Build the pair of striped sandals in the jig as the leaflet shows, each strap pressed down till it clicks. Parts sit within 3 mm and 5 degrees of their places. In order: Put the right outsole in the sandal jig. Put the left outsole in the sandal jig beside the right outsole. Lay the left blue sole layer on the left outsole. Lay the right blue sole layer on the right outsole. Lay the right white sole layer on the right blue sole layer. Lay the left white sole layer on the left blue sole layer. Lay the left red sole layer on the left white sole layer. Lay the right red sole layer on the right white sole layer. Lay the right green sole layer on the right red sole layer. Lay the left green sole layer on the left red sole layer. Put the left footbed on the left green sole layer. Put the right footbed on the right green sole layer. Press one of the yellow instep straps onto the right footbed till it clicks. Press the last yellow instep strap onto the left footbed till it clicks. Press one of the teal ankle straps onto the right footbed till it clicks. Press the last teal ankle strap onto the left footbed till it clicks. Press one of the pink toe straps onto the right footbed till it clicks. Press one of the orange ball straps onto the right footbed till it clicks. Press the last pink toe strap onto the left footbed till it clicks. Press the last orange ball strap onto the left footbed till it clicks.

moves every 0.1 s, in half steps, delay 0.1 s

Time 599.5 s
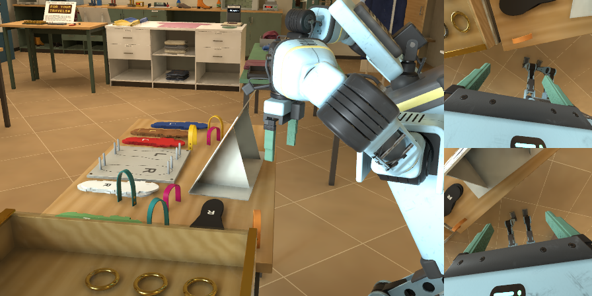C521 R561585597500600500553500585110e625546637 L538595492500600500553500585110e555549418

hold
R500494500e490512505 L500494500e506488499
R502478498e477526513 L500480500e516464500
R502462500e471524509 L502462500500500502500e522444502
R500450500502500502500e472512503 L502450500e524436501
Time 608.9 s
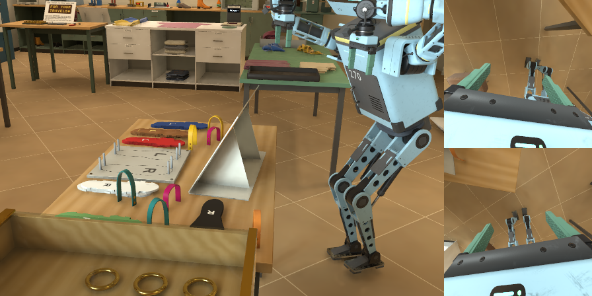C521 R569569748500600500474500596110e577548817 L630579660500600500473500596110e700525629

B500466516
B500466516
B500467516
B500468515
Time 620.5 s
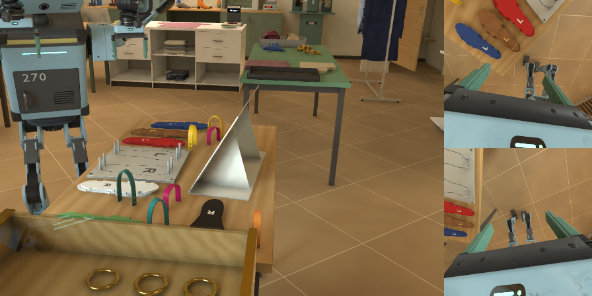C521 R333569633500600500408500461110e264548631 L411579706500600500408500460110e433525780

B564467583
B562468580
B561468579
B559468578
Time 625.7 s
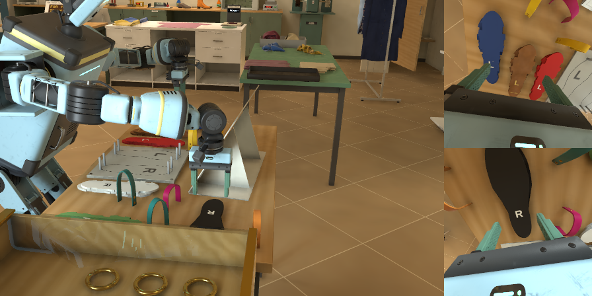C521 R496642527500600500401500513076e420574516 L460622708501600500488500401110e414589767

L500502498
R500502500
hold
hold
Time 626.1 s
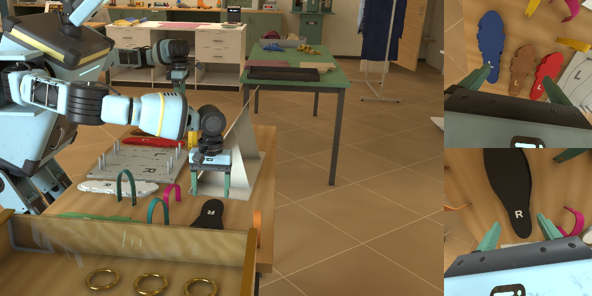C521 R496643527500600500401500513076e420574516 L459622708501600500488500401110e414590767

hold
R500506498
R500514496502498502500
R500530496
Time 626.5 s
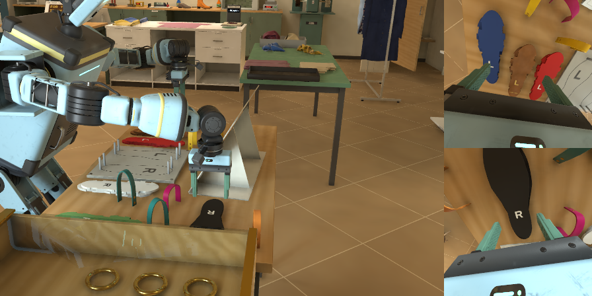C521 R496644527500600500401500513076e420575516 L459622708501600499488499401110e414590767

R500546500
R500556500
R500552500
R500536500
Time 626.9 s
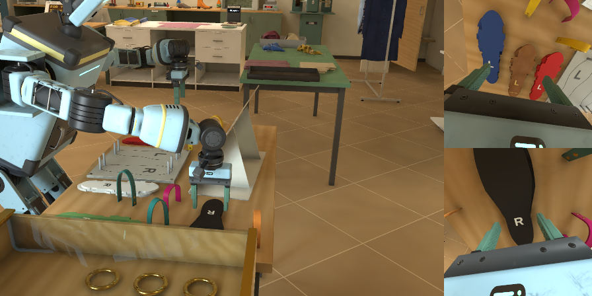C521 R496654527499600501401499512076e421579517 L459622708501600499488499401110e414590767

R500518500
hold
R500502500
R500500500500500500469
hold
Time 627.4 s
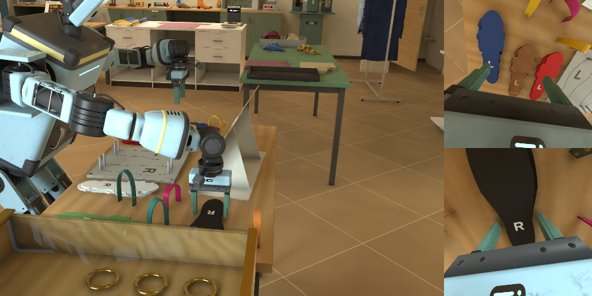C521 R495658527499600501401499512076e422582518 L459622708501600499488499401110e414590767

R500500500
hold
hold
hold
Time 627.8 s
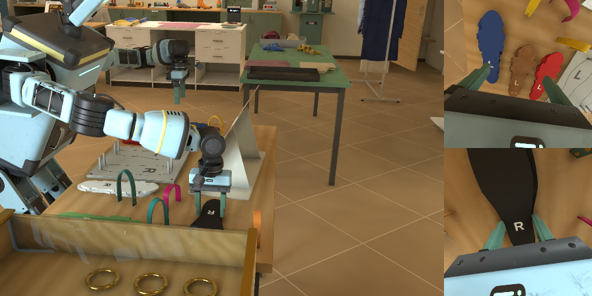C521 R496658527499600501401499512056e422582518 L459622708501600499488499401110e414590767

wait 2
R500492500
R496476502500498498500
R481440514500490498500
R463410530500482500500
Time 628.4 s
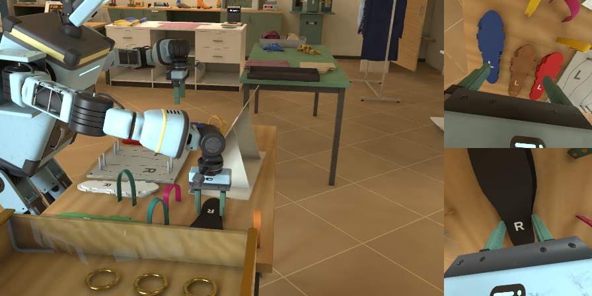C521 R495656527500600501401500512054e421581517 L459622708501600499488499401110e414590767

R443402548500470502500
R425408565500458502500
R414432578500450500500
R407460589500446500500
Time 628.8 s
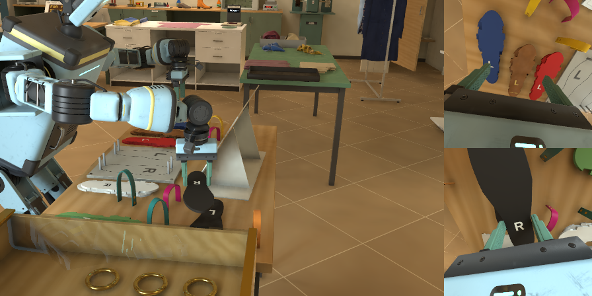C521 R484636537500600500401500490054e412571508 L459622708501600499488499401110e414590767

R404482597498444502500e480482486
R404494601498442502500e494484497
R405500603500442502500
R409500604500442502500
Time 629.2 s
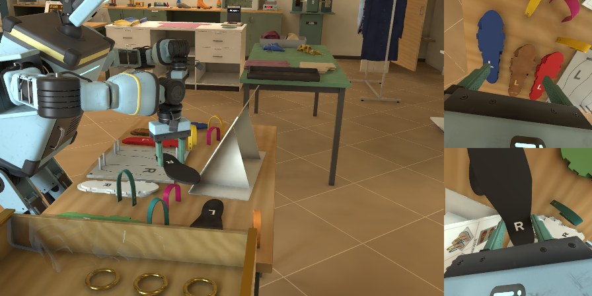C521 R464631557501600499413500450054e408567504 L459622708501600499488499401110e414590767

R409502608500442502500
R411502608500442502500
R411502610500442500500e554488554
R411502608500444500500
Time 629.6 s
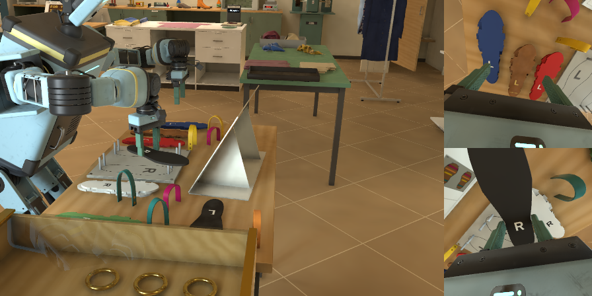C521 R444631580500600500442500418054e414566510 L459622708501600499488499401110e414590767

R416504600498446502500
R425510591498452502500
R449530564500466500500
R472556535502480500500e527530541
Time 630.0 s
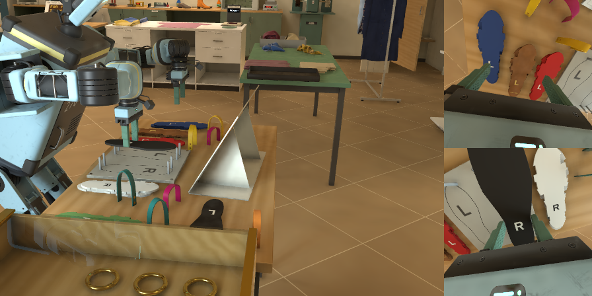C521 R426632602500600499479499402054e427565526 L459622708501600499488500401110e414589767

R487556513
R496536504500498500500
R500518500
R500510500
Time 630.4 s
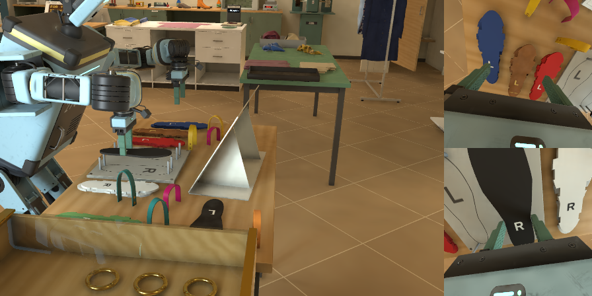C521 R422642607500600500487500401054e431571532 L459622708501600499488500401110e414590767

hold
hold
R500500500
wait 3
R502500500
R502506498
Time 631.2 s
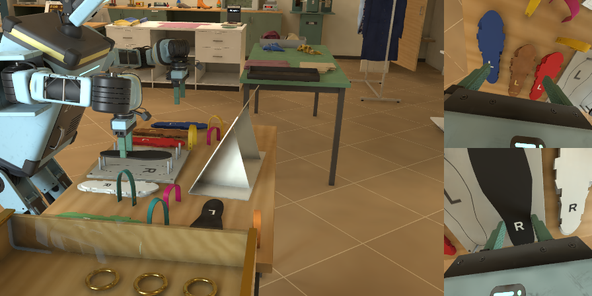C521 R422643607500600500488500401054e431572532 L459622708501600499488499401110e414590767

R502514498
R500522500
R500530500
R500536500
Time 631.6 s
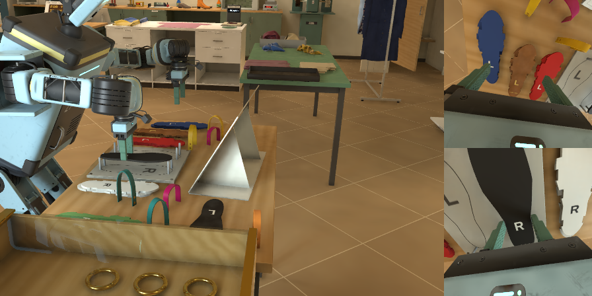C521 R423646607500600499488500401054e432574532 L459622708501600499488499401110e414590767

R500536500
R500532500
R500526500
R500518500
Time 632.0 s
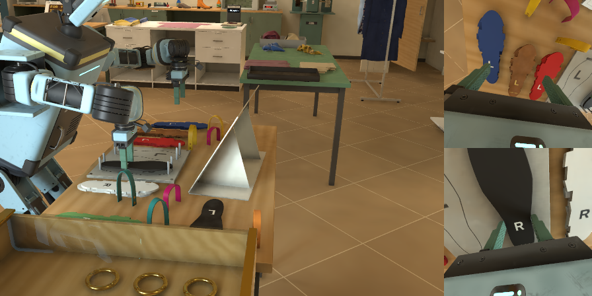C521 R423654607500600499488500401054e432579533 L459622708501600499488499401110e414590767

R502508500
R502504500500500500500
hold
hold
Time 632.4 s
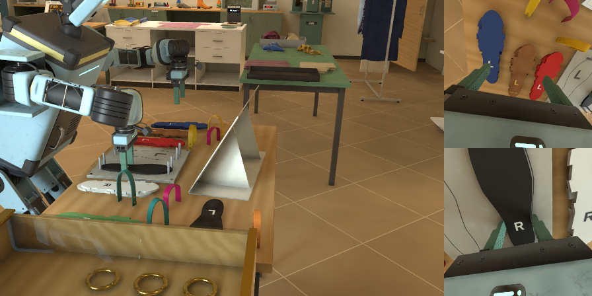C521 R422656607500600500488500401054e431581532 L459622708501600499488499401110e414590767

R500500500500500500500
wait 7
R500500500500500500522
hold
hold
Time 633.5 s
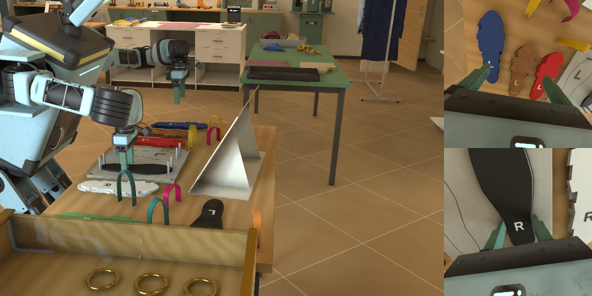C521 R422656607500600500488500401058e431581532 L459622708501600499488499401110e414590767

hold
R500498500
R500494500
R506480495
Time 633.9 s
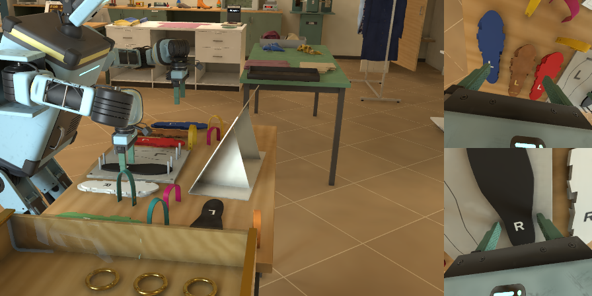C521 R422656607500600500488500401076e431581532 L459622708501600499488499401110e414590767

R520448480
R536420462
R558408439
R578414421
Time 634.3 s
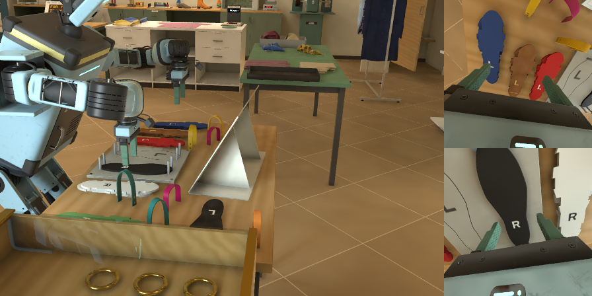C521 R427645603501600500488500401076e428574527 L459622708501600499488499401110e414590767

R589442412500504500500
R591472408500514500500e450486445
R592490405500534500500e459492460
R592496405500554500500
